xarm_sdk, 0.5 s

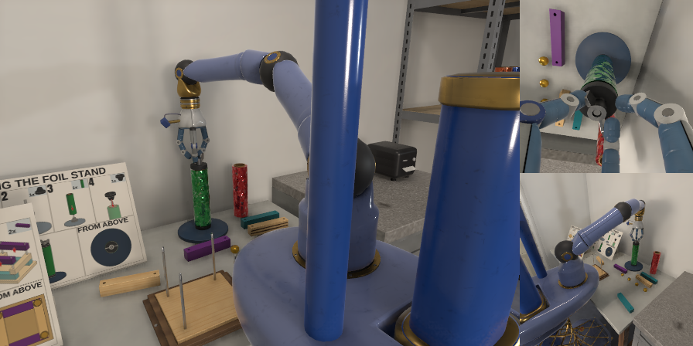R 657 7 269, 0 -1 -100, 92 -38 0, 30, tips 0 -31 147, 18 10 146, -10 14 144. Base. Camera -317 429 538, 78 -54 -30, -57 -82 -1
arm.set_servo_cartesian([656.8, 6.8, 268.9, 179.9, 0.8, 67.5])
arm.set_gripper_position(176)
arm.move_thumb(0.0, -30.9, 147.0)
arm.move_index(17.5, 10.0, 146.5)
arm.move_middle(-10.5, 13.6, 144.4)
base.move(0.0, 0.0, 0.0)

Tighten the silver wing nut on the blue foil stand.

arm.set_servo_cartesian([654.2, 10.4, 271.7, 180.2, 0.4, 83.0])
arm.set_gripper_position(271)
arm.move_thumb(0.0, -34.4, 146.7)
arm.move_index(27.5, 16.0, 147.5)
arm.move_middle(-27.6, 16.6, 147.2)
base.move(0.2, -0.1, 0.0)
